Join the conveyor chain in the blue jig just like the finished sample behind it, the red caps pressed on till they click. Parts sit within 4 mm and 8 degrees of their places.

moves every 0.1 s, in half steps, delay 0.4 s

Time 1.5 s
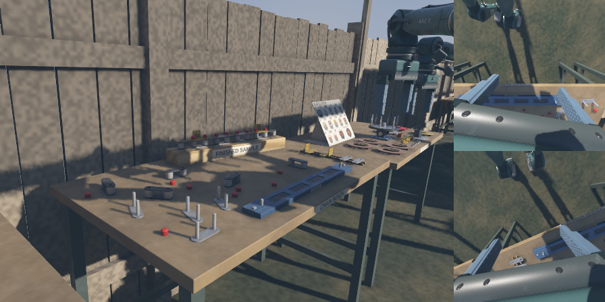C514 R666530534499600500419499441110e736487560 L608522465500600501419500441110e617477390

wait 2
L497502504503498501500
L493502508505498502500
L487504511509496505500
L481504516512494507500e501506493
L477506520516492510500e503504492
L473504527521492510500e502508490
L469504531523492511500e499514489
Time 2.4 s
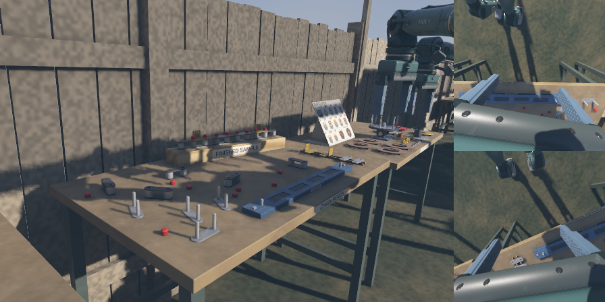C514 R666530534499600500419499441110e736487560 L607522466499600503420501440110e617477390

L461502535527490514500e500516487
L459498538532490515500e499518485
L457494544535492516500e498522483
L458488545537492515500e497522486
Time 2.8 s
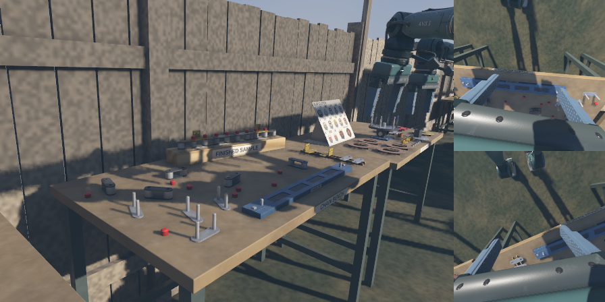C514 R666530534499600500419499441110e736486560 L601523471491598516423504436110e617479388

L455482549539494516500e497524486
L458476550543496519500e499526485
L462470550547498519500e497532486
L469460551549500518500e496532487
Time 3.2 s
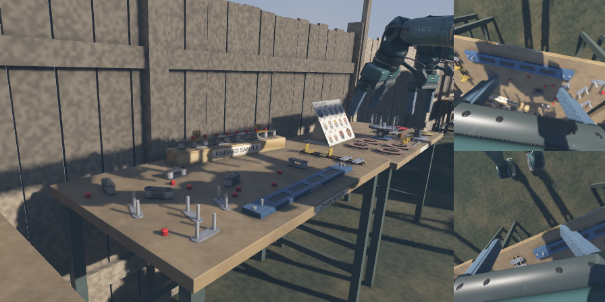C514 R666530534499600500419499441110e736487560 L590522481477588541428513432110e616484385

L477454554551504517500e495532489
L488448553551510517500e494534492
L501440551552514519500e494534492
L512434543552518523500e494534496
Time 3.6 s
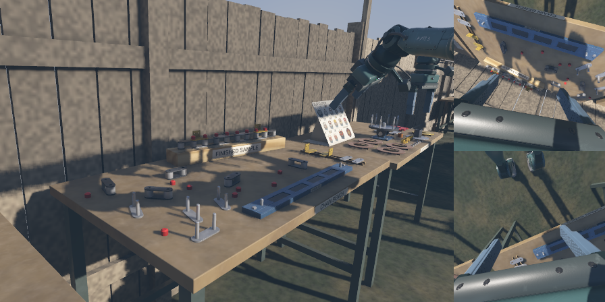C514 R666530534499600500419499441110e736487560 L583517490466568564427523436110e616488382

L515424535550522533500e495532494
L513420522543524550500
L516424510533522562500
L527432505529522568500
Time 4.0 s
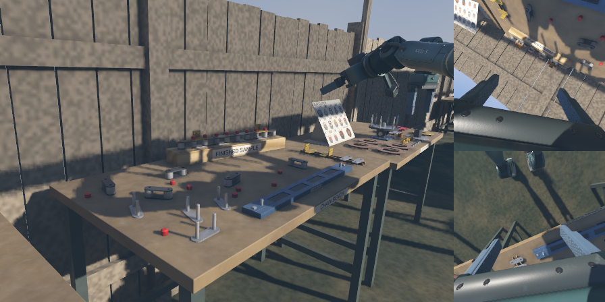C514 R666530534499600500419499441110e736487560 L581505501465534587418534454110e615495381

L541446502525524568500
L556462501521526570500e493526504
L567480500515528571500e490528507
L575498498511532571500e489524510
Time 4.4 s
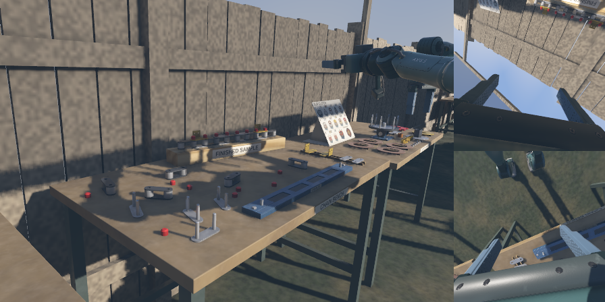C514 R666530534499600500419499441110e736487560 L584488505476495597403507477110e614502380

L580520498506534571500e488518512
L581542496502534572500e489516510
L579560492497536571500e490514512
L568574489493536566500e489514514
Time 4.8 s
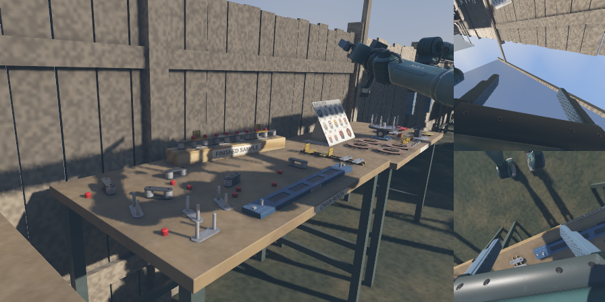C514 R666530534499600500419499441110e736487560 L600482505510476597412452497110e612509381

L557590485488536566500e488514517
L546600480484534566500
L530606476480532563500
L515608472477532561500e489508519
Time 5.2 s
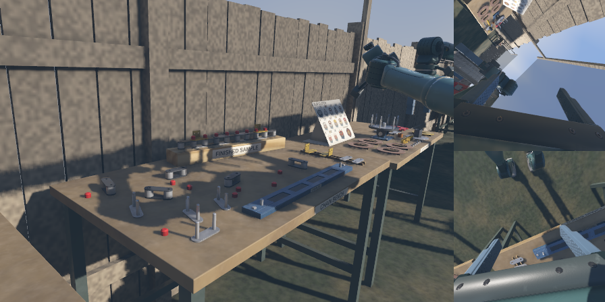C514 R666530534499600500419499441110e736487560 L615492505541490591446418515110e610511383

L500608469473530558500e487510520
Re502500499 L485602465472526556500e490500516
L472596461471524554500e492498515
Re502498499 L457594454467524559500e491494518
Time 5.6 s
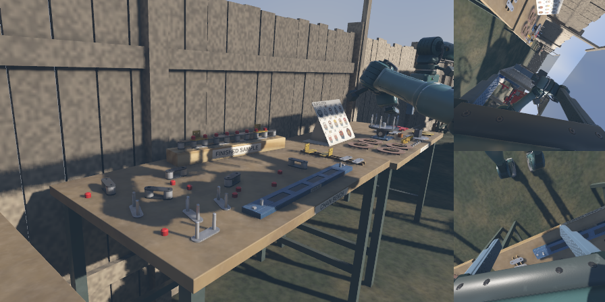C514 R666530534499600500419499441110e736487560 L624514500559527576497406535110e608514386

L451580455467520550500e491496518
Re499498498 L447564457468516543500e492496515
L446552458469512540500e495496516
L446538458470510539500e495498513
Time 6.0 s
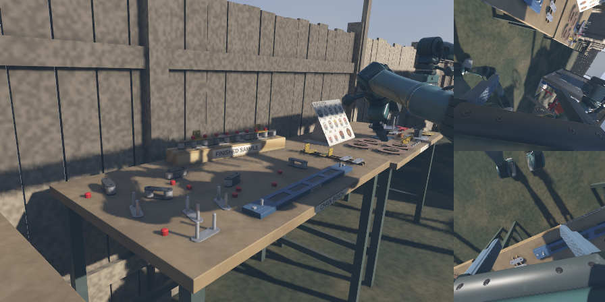C514 R666530534499600500419499441110e736486560 L620536492553565554541424550110e606515390

L446530460472508534500e496496511
Re498506501 L448522463475506530500e495492509
L453516468478504527500
L457508472481502525500
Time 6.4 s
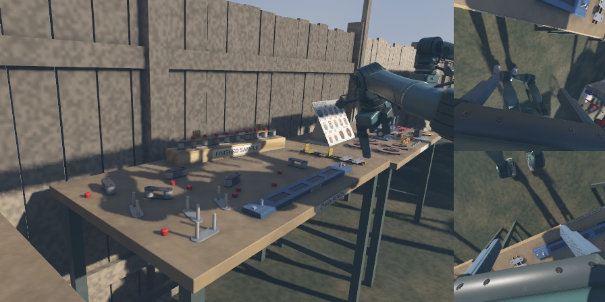C514 R666530534499600500419500441110e736486560 L608549482533589530567455559110e604514393

L465506475483502520500
L471502478486502516500
L476500483488500512500
L483500488491500509500
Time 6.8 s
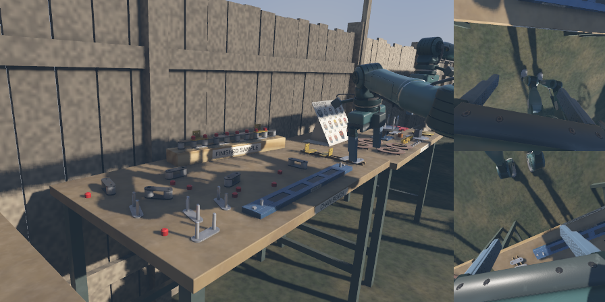C514 R666530534499600500419499441110e736487560 L597554474513598512577483562110e603513395

L492500493495500507500
L496500497
L500500500500500500500
L500500500
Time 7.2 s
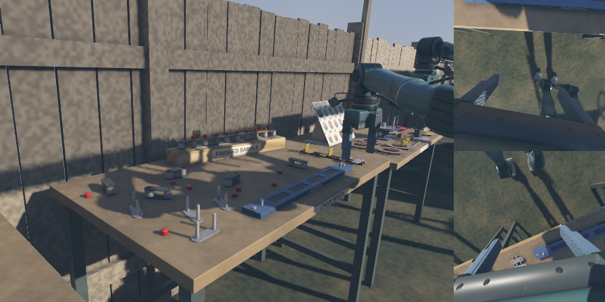C514 R666530534499600500419499441110e736486560 L591554470502600502578498562110e602512396

hold
E499500
E485500
E458500
E427500
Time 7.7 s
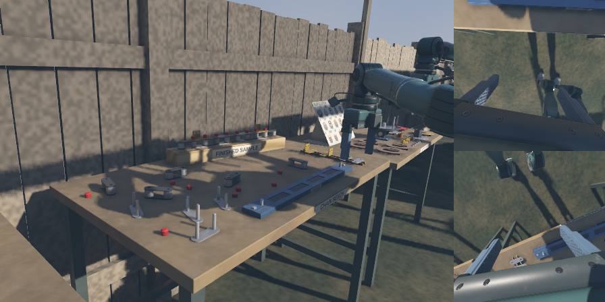C514 R666530534499600500419499441110e736486560 L591554469500600500578500562110e602512397

E408500
E409500
E433500
hold
hold
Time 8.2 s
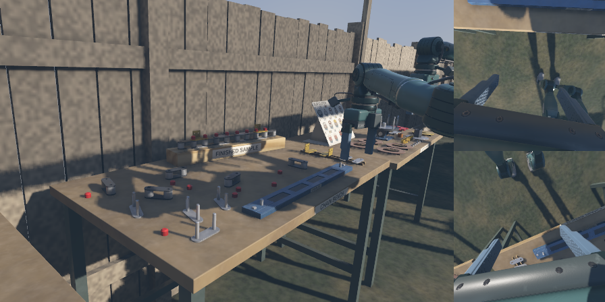C514 R666530534499600500419499441110e736486560 L591554469500600500578500562110e602512397

hold
hold
hold
hold
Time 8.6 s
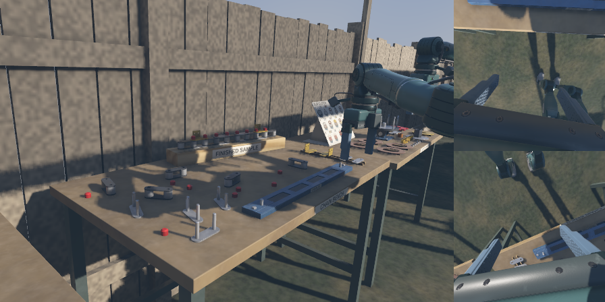C514 R666530534499600500419499441110e736486560 L591554469500600500578500562110e602512397

hold
B503501501
B510504504
B519508508
B528513511
B537517514
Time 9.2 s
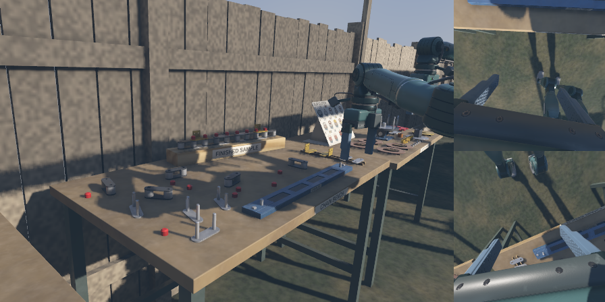C514 R666530534499600500419499441110e735486560 L591554469500600500578500562110e602512397

B545519517
B551522520
B555524522
B559526523
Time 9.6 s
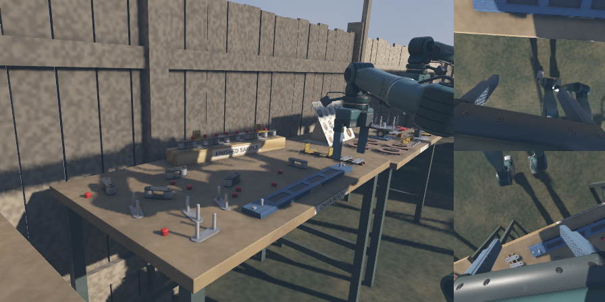C514 R655530537499600500421499439110e721486566 L581554471500600500577500564110e593512399

B560527524
B560527524
B559527524
B557525523
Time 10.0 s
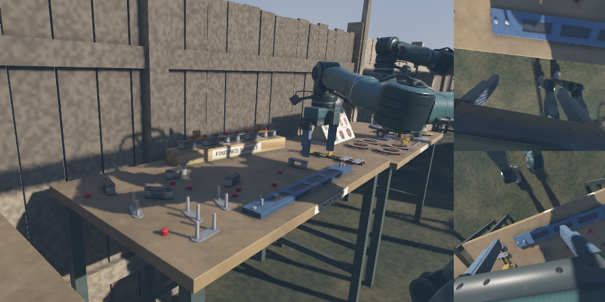C514 R631530544499600500424499435110e699486576 L562554474500600500573500568110e579512402

B553523521
B547521518
B540518516
B532514513
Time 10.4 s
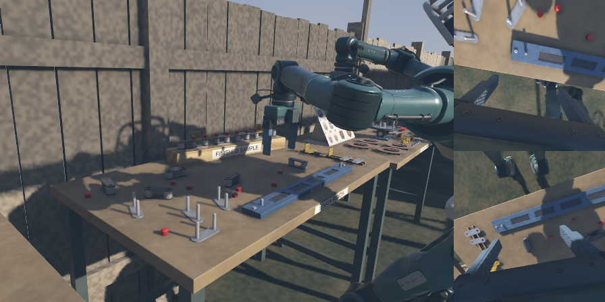C514 R595530552499600500430500429110e656486590 L532554476500600500567500574110e553512406

B523510509
B514506505
hold
hold
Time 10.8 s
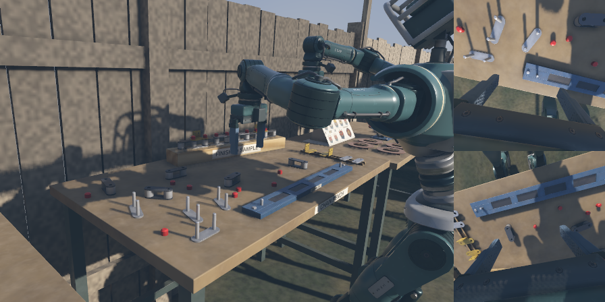C514 R573530555500600500434500425110e636486595 L513554476500600500563500577110e540512408

hold
hold
hold
R517500520500502500500 L490506479
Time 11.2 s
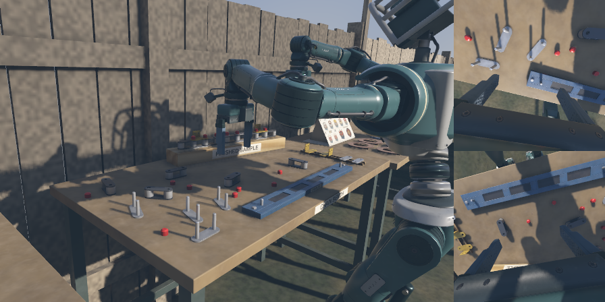C514 R564530556500600500435500424110e627486597 L506554476500600500562500579110e534512408

R540500540500504500460 L479516455500500500482
R561510561500508500460 L469536434
R570524574500510500460 L463554421
R578534583499510498460 L459566413
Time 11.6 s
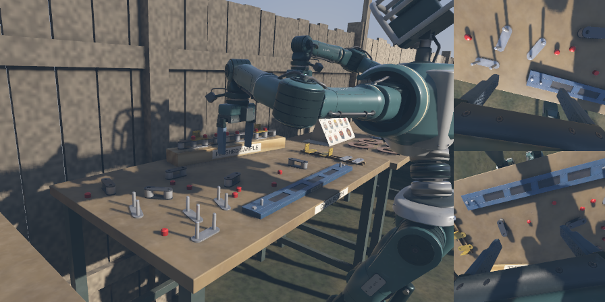C514 R565530556499600500435500424110e627486597 L507554476500600500562500578110e535512408

R581538584499510498460e600528545 L459570416500502500500
R579540585500510497460e604528537 L459572416
R578538583502510499500e600532527 L463570421
R579538582500510500500e601534518 L472560440
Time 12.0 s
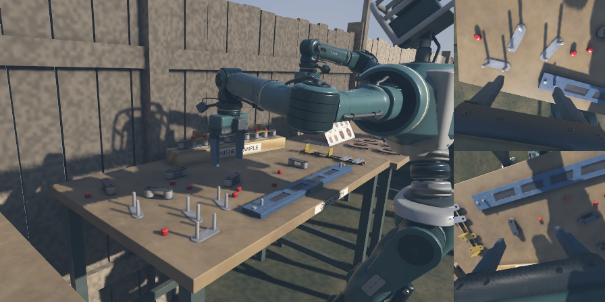C514 R577532569499600500431499428089e641490607 L500562462500600500562500579092e541514400

R581538584499510498500e601534510 L480548459
R579540585500510497500e596530501 L490526479
R578540583502510499500 L498508494
R578538583500510500500
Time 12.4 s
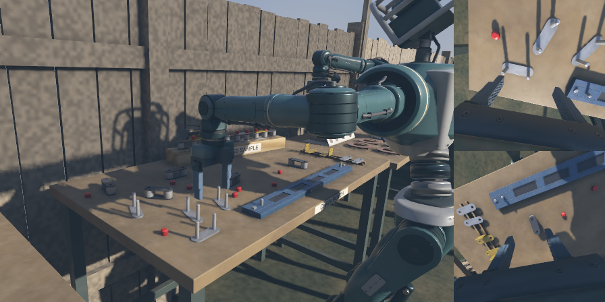C514 R594541587499600500425499433053e664497615 L492578444500600500563500578092e547515395

R581540584500512500500
R579540585502512499500
R578540583502510499500
R576542582502510499500
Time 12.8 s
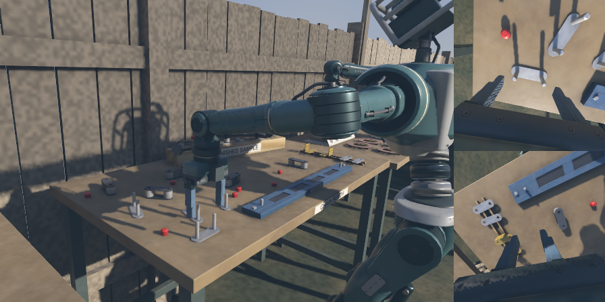C514 R611550606500600500420500439040e686504616 L489584438500600500563500578092e548515394

R573542577502510499500
R558540561500508500500
R541534541
R520520523502502499500
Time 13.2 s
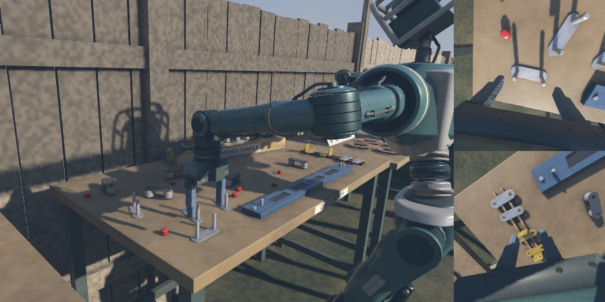C514 R629559625500600500416500446040e703511612 L489584438500600500563500578092e548515394

hold
hold
hold
hold
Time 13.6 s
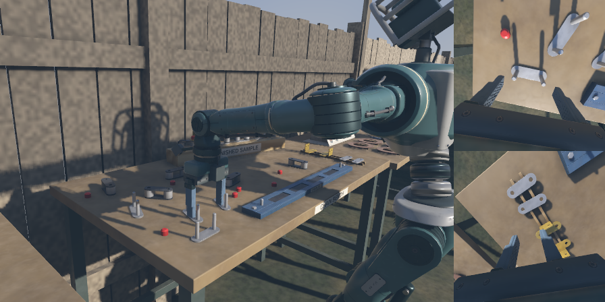C514 R642567639500600499413499451040e711513608 L489584438500600500563500578092e548515394

hold
L502516499
L502534499502498499500
L502550499
L502556499
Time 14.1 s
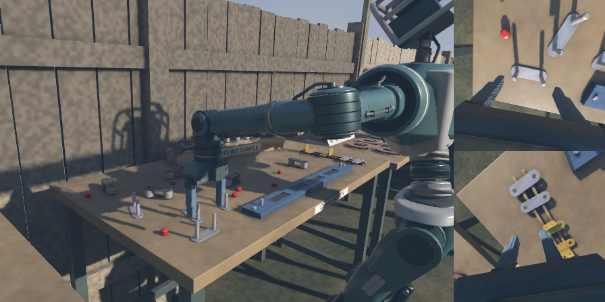C514 R643568640500600500413500452040e711514608 L489584438500600500563500578092e548515394

L500544500
L500528500
L500514500
hold
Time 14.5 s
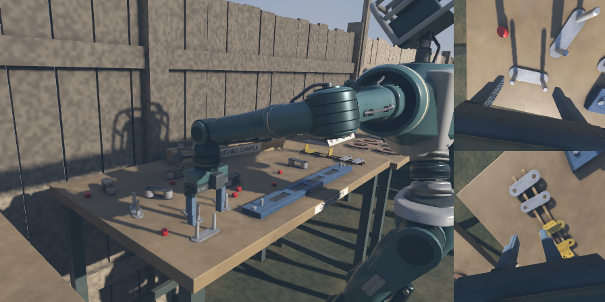C514 R642568640500600500413500452040e711514608 L490591438501600500562499579092e547515395

hold
L502500499500500500460
L502500499500500500460
L500500500500500500460
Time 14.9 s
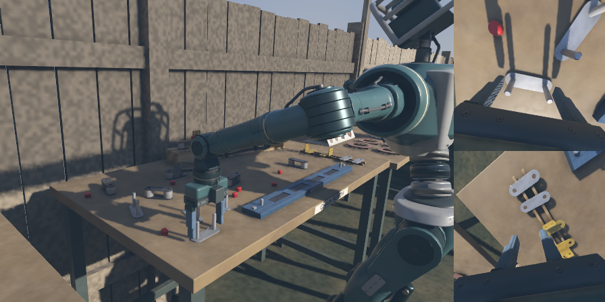C514 R642568640500600500413500452040e711514608 L489598438500600500562500579092e545516396

L500500500500500500460
L500500500500500500460
L500500500500500500490
L500500500500500500490
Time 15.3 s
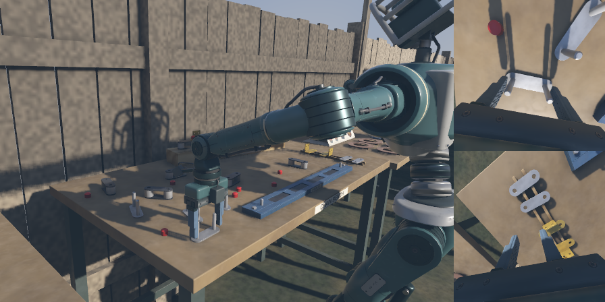C514 R642568640500600500413500452040e711514608 L490598438500600500562500579073e545516396

L500500500500500500490
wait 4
L503474503
L509448511
L530436535
L554440559
L570456574
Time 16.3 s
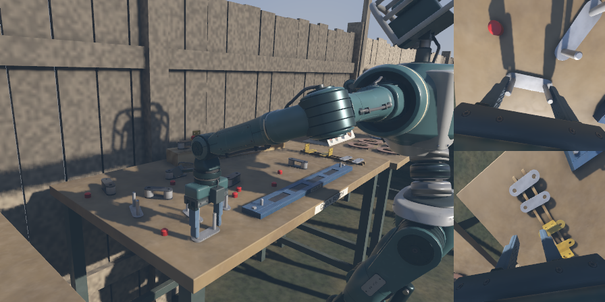C514 R642568640500600500413500452040e711514608 L490596438500600500562500579072e546516396

L578474583500502500500
L579488585
L582494588
L583498587
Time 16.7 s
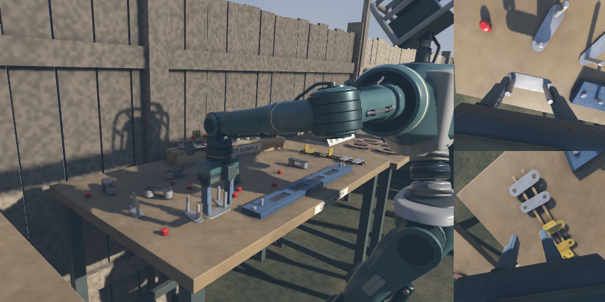C514 R642568640500600500413500452040e711514608 L498584447500600500562500579072e548515394

L583500587
L582500588502502499500e448506559
L580498586e444502570
L580498586e443502584
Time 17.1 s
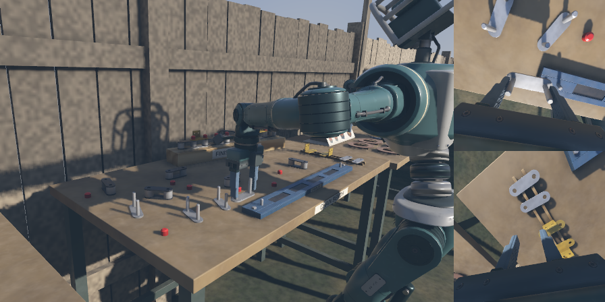C514 R642568640500600500413500452040e711514608 L515582466500600500563501578072e544515397

L583500587e445512598
L582498588502502499500e450512610
L582500588e457512622
L582500585e467510627
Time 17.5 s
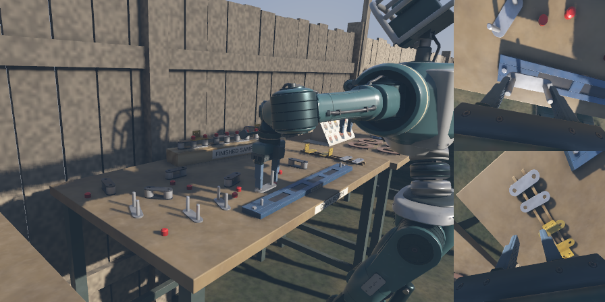C514 R642568639500600500413500452040e711513608 L533582486500600500563500577072e533517410

L581498584
L580498586
L582500588500502497500
L582498588
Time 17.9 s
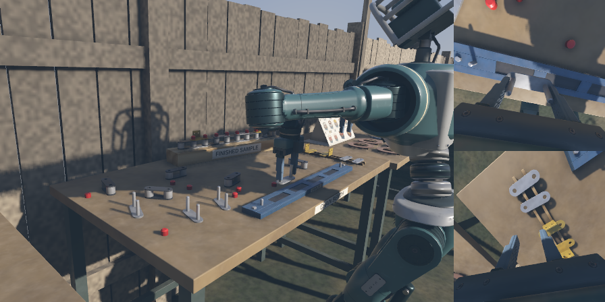C514 R642568640500600500413500452040e711514608 L554582508500600500564500577072e521520441

L580498586
L582498588e542504622
L582498588e553500616
L580500586502502499500
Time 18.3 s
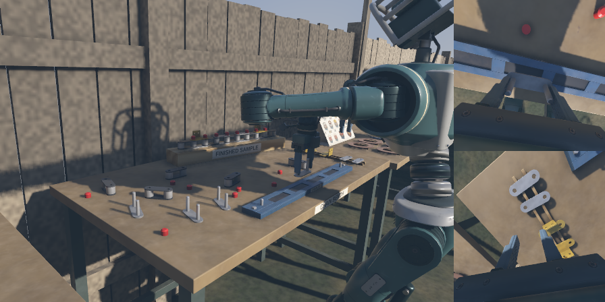C514 R642568640500600500413500452040e711514608 L571582527500600499565500576072e522523471

L580502586
L579508585
L575512580
L558522564500502500500
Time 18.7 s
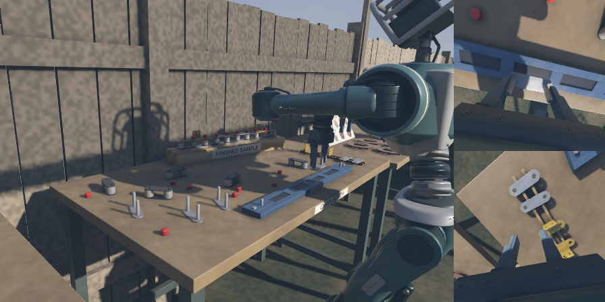C514 R642568640500600500413500452040e711513608 L589582547500600499565500576072e533524497

L537526542
L516518521
L502506506503500500500
hold
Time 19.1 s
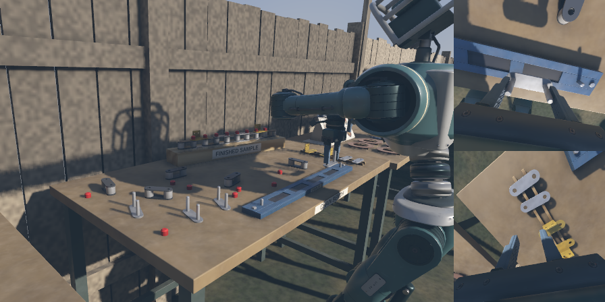C514 R642568640500600500413500452040e711513608 L605585564500600499566501575072e549526514

hold
L493506504
L488514508
L490522506
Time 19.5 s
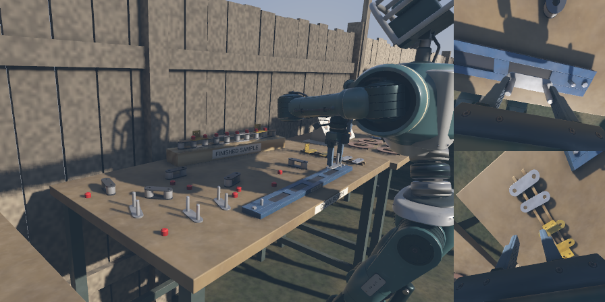C514 R642568640500600500413500452040e711513608 L607588566500600500566500575072e552527516

L494524505
L497520503
L500516500
L500512500
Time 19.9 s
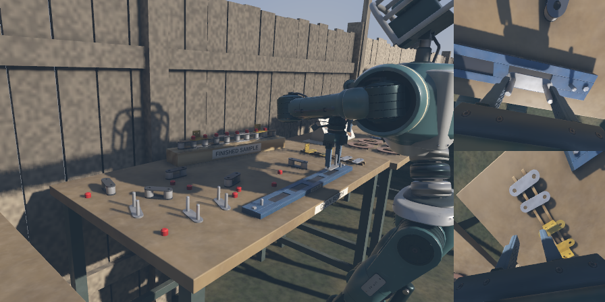C514 R642568640500600500413500452040e711513608 L605590567500600500566500575072e552528516

L500508500
hold
hold
L500502500502498499520
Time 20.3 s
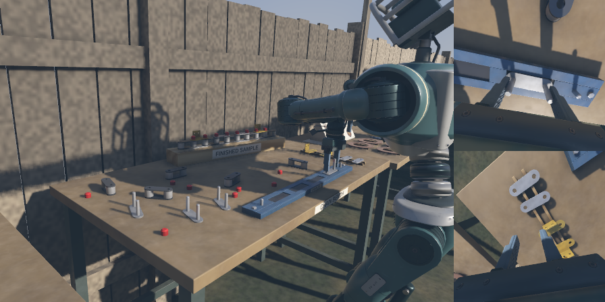C514 R642568640500600500413500452040e711513608 L605594568500600500566500575072e552531515

hold
L502502499500500500500
hold
hold
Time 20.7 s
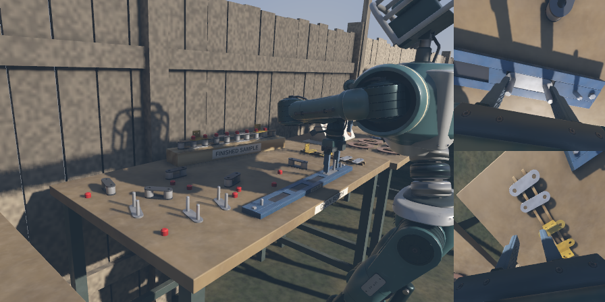C514 R642568640500600500413500452040e711513608 L605595568500600500566500575072e552531515

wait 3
L498498501
L498496501
R489498491500498500500 L500482500
R469496477500496500500 L500460500
R445500461500492500510 L488444492500496500500
